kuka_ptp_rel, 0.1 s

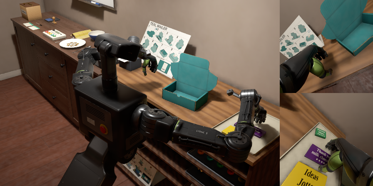R joints 76 72 -67 95 69 -68 29, 533 -423 40, -1 0 -100, 100 -9 -1, 73, tips 15 3 124, 21 91 125, 4 91 125, -13 92 122, -27 92 108. L joints 93 51 -68 114 71 -89 52, 488 183 135, 0 0 -100, -99 15 0, 47, tips 15 -16 124, 21 -78 125, 4 -78 125, -13 -79 121, -27 -80 109. Torso joints 317. Base. Camera -675 -811 878, 64 59 -50, 67 -74 -1

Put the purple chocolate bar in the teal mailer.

R: PTP_REL {A1 -0.47, A2 -0.02, A3 -0.15, A4 -0.02, A5 -0.26, A6 0.56, A7 0.17}
R: GRIP(73.6)
